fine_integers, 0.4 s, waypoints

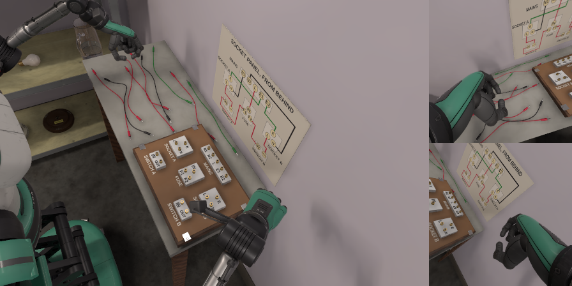R 607 -313 235, 20 1 -98, 85 49 18, 5, tips 18 32 106, 18 62 108, 6 43 74, -10 40 66, -22 40 59. L 529 326 216, -6 -36 -93, -99 -7 9, 5, tips 17 -32 106, 18 -62 108, 6 -43 75, -10 -40 66, -21 -39 60. Base. Camera 332 -466 900, 35 46 -82, 87 -48 10
60685,-31304,23532,15015,25632,1682,517,1775,3242,10646,1808,6183,10774,613,4334,7416,-999,4023,6631,-2161,3956,5938,52884,32626,21553,20813,-19038,2898,549,1745,-3198,10593,1805,-6156,10789,611,-4339,7470,-968,-4030,6630,-2142,-3921,5974,0,0,0

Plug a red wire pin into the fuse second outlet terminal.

60681,-31323,23451,15019,25643,1686,526,1735,3265,10620,1797,6196,10780,606,4408,7415,-1005,4074,6607,-2136,3959,5943,58537,17159,17609,21083,-19976,1601,599,1736,-3185,10598,1824,-6189,10731,603,-4412,7425,-969,-4030,6638,-2113,-3854,5945,-15,-2,-1
